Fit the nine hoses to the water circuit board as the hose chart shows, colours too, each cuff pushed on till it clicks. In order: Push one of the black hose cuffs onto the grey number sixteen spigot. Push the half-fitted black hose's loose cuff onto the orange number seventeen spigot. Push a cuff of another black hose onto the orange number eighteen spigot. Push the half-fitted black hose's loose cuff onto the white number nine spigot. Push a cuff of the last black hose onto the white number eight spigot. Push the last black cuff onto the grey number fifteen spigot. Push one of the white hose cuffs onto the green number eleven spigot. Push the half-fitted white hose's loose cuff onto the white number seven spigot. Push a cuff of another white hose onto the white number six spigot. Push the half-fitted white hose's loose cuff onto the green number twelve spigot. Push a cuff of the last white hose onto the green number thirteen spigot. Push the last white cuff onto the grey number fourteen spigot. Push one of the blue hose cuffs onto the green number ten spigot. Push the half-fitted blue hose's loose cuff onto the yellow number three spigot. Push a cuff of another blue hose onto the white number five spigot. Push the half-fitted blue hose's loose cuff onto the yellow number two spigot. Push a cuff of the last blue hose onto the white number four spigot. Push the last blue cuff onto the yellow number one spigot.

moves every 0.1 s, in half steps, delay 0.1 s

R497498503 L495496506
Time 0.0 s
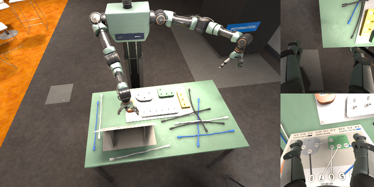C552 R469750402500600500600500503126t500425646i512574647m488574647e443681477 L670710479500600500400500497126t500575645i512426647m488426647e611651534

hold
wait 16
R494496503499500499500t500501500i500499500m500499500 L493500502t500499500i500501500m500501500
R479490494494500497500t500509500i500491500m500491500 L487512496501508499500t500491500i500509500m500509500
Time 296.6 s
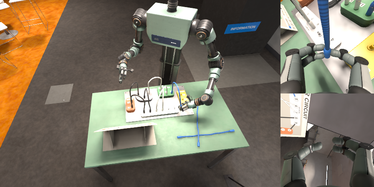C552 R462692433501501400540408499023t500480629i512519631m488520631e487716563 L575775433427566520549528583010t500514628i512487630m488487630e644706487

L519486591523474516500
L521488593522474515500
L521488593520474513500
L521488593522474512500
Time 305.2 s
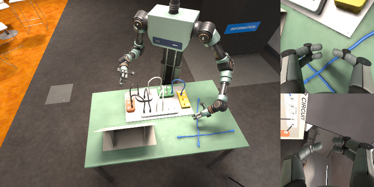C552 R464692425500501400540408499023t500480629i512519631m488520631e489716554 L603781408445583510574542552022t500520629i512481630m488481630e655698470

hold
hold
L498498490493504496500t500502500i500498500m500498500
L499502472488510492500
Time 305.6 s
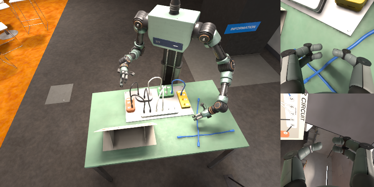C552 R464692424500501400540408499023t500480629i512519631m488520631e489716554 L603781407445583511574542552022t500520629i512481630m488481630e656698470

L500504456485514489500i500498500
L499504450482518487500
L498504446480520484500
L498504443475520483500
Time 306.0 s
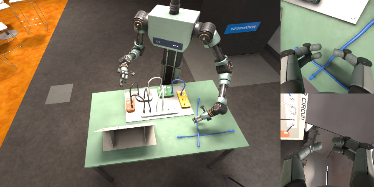C552 R464692424500501400540408499023t500480629i512519631m488520631e489716554 L603783399452587507581541541026t500522629i512479630m488479630e651701466

L498502441474520481500
L498502438475522480500
L498502438478522480500
L498502438476522478500
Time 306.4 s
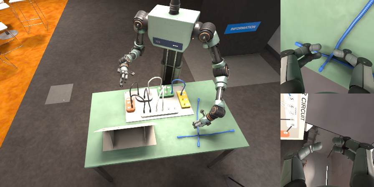C552 R464692424500501400540408499023t500480629i512519631m488520631e489716554 L603784387464593498591536521026t500522629i512479630m488479630e644704461

L496502439476522478500
L496500442478520480500
R500498503 L496498439476520478500
L495498441476520478500
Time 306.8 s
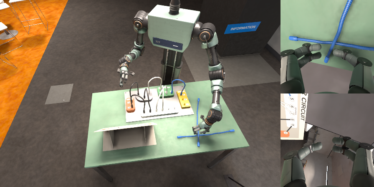C552 R464692424500501400540408499023t500480629i512519631m488520631e489716554 L603785373476596488597524502026t500522629i512479630m488479630e635706455

L495498446479520481500
L495496455484518482500
L497496465487514485500
L496496475488510489500
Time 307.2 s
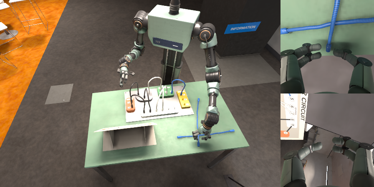C552 R464692424500501400540408499023t500480629i512519631m488520631e489716554 L602785362487596477598510486026t500522629i512479630m488479630e627707450

L500498489
hold
hold
hold
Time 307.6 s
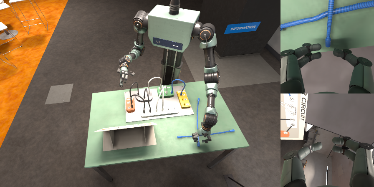C552 R464692424500501400540408499023t500480629i512519631m488520631e489716554 L602785358490596472598504481026t500522629i512479630m488479630e625707449

L499512501499498499500
L499526499
L499534499497498500500
L499536499
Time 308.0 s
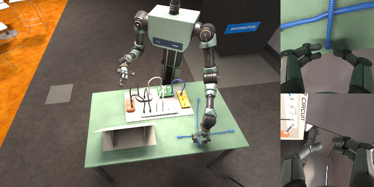C552 R464692424500501400540408499023t500480629i512519631m488520631e489716554 L602788357491596472598504482026t500522629i512479630m488479630e623708448

L497532500499498501500
L497526500
L500518500
L500512500
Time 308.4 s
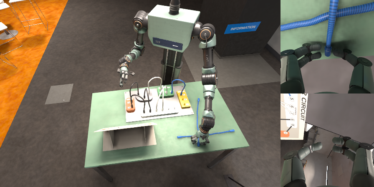C552 R464692424500501400540408499023t500480629i512519631m488520631e489716554 L601795357491595471598504483026t500522629i512479630m488479630e619707446

hold
hold
hold
Lt500495500i500504500m500504500
Lt500494500m500505500
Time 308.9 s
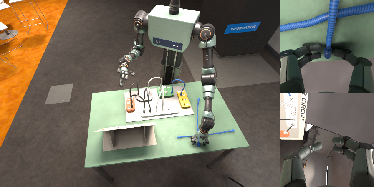C552 R464692424500501400540408499023t500480629i512519631m488520631e489716554 L601796357491595471598504483026t500522629i512479630m488479630e618707445

Li500505500
Li500505500m500505500
Lt500498500i500505500m500505500
Li500505500m500505500
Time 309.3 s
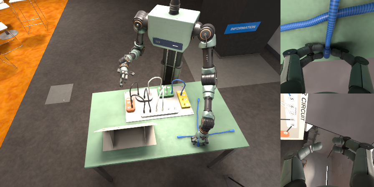C552 R464692424500501400540408499023t500480629i512519631m488520631e489716554 L601796357491595471598504483015t500517629i512485630m488485630e618707445

Lt500502500i500502500m500499500
Lt500496497i500503498m500503498
Lt500490493i500507495m500508495
Lt500485491i500511494m500512494
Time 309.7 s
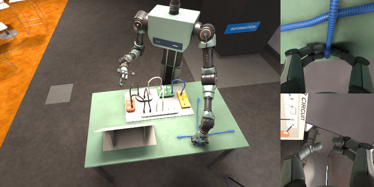C552 R464692424500501400540408499023t500480629i512519631m488520631e489716554 L601796357491595471598504483012t500516628i512487630m488486630e618707445

Lt500489494i500509495m500509495
L500488503t500489495i500510496m500511495
L502478504t500488494
L502464504i500510495
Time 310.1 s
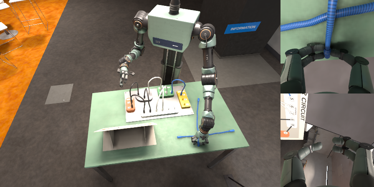C552 R464692424500501400540408499023t500480629i512519631m488520631e489716554 L601795357491595471598504483010t500515628i512488630m488487630e619707446

L503452506i500511494m500512494
L502450507
L502458507
L500476506t500487493
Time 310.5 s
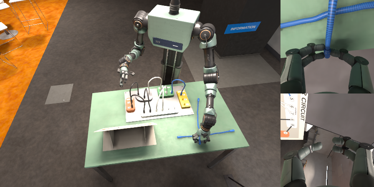C552 R464692424500501400540408499023t500480629i512519631m488520631e489716554 L602786358491595471598504483010t500515628i512488630m488487630e623708449

L500488503
L499496501
hold
hold
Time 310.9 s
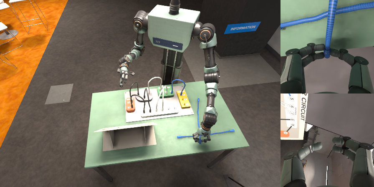C552 R464692424500501400540408499023t500480629i512519631m488520631e489716554 L602784358491595471598504483010t500514629i512488630m488487631e625708450

hold
hold
L495488506506502503500
L488478510514506505500
L484466515522508509500
